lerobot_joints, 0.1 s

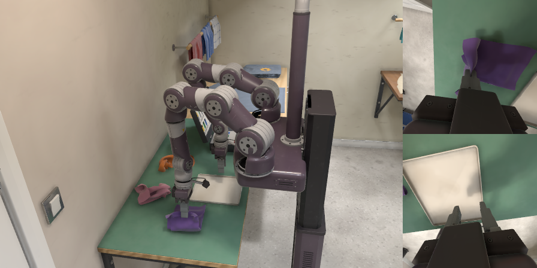R joints 5 63 9 137 0 -30 -7, 258 -204 91, -1 0 -100, 4 -100 0, 46. L joints -16 48 31 105 81 -10 -62, 342 147 87, -1 17 -98, 6 -98 -17, 3. Torso joints 907. Base. Camera -45 1204 1040, 24 -85 -47, -97 -24 -6
{"right_j1.pos": 4.7, "right_j2.pos": 63.2, "right_j3.pos": 9.4, "right_j4.pos": 137.4, "right_j5.pos": -0.2, "right_j6.pos": -29.6, "right_j7.pos": -6.9, "right_grip.pos": 49, "left_j1.pos": -16.0, "left_j2.pos": 48.3, "left_j3.pos": 31.4, "left_j4.pos": 105.0, "left_j5.pos": 81.3, "left_j6.pos": -9.7, "left_j7.pos": -61.5, "left_grip.pos": 3, "t1.pos": 907.0, "forward.pos": 0.0, "left.pos": 0.0, "turn_left.pos": 0.0}

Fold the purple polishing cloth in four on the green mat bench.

{"right_j1.pos": 4.7, "right_j2.pos": 63.2, "right_j3.pos": 9.4, "right_j4.pos": 137.4, "right_j5.pos": -0.3, "right_j6.pos": -29.6, "right_j7.pos": -6.9, "right_grip.pos": 49, "left_j1.pos": -23.4, "left_j2.pos": 59.0, "left_j3.pos": 14.1, "left_j4.pos": 111.4, "left_j5.pos": 97.2, "left_j6.pos": -12.8, "left_j7.pos": -69.9, "left_grip.pos": 1, "t1.pos": 907.0, "forward.pos": 0.0, "left.pos": 0.0, "turn_left.pos": 0.0}
